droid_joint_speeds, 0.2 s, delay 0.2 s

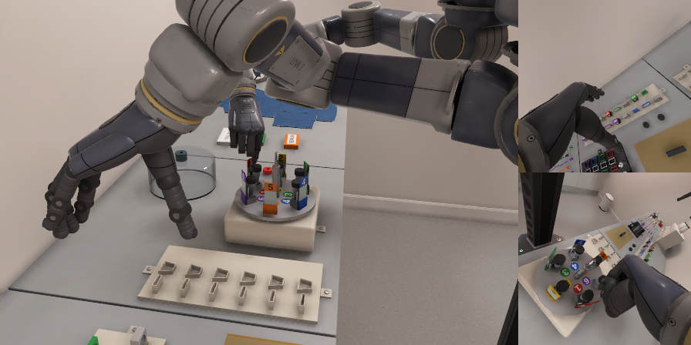R joints 48 87 -102 66 129 -82 -101, 486 -241 169, 0 0 -100, -36 93 0, 0, tips 21 44 81, 17 48 124, 7 44 74, -10 40 67, -23 38 60. L joints -22 91 67 101 -58 -102 -69, 497 343 359, 0 0 -100, -100 0 0, 96, tips 15 12 123, 21 -106 124, 4 -106 125, -13 -107 122, -28 -104 102. Torso joints 697. Base. Camera 302 710 612, 16 -88 -44, -98 -18 1

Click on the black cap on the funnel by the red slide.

[0.06, -0.09, -0.05, 0.00, -0.04, 0.13, 0.03, 1.00, 0.000, 0.000, 0.000, 0.003, -0.012, -0.001, 0.000, 0.000, 0.000, 0.000, 0.000, 0.000, 0.000, 0.000, 0.000, -0.01, -0.01, 0.01, 0.01, 0.01, 0.01, 0.00, 0.00, 0.000, 0.000, 0.000, 0.000, 0.000, 0.000, 0.000, 0.000, 0.000, 0.000, 0.000, 0.000, 0.000, 0.000, 0.000, 0.005, 0.000, 0.000, 0.00]
